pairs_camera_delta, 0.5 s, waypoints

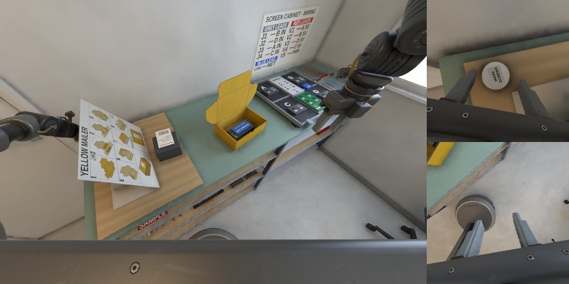R 356 -48 451, 0 62 79, 99 -10 8, 50. L -648 -37 789, -2 11 99, 100 -8 3, 71. Base. Head 0 52. Camera 648, 0 -62 -79

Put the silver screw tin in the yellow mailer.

R: position x=+0 y=+0 z=+0 | L: position x=+0 y=+2 z=+23 rotation rx=-0.1 ry=-0.4 rz=-0.4 grip=-31 | base forward=+0 left=+0 turn_left=+0.0
